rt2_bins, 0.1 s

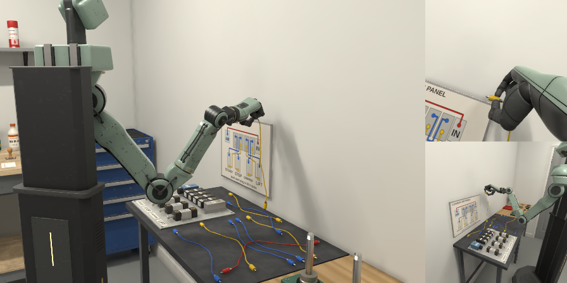R 509 -520 417, 76 -29 -59, 39 -51 76, 1, tips 23 41 128, 24 68 131, 8 54 76, -13 52 67. Base. Camera -1187 -768 651, 95 24 -19, 25 -97 0

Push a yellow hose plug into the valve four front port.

0 128 128 128 128 128 128 254 128 128 128 128 128 128 128 128 128 128 128 128 128 128 128
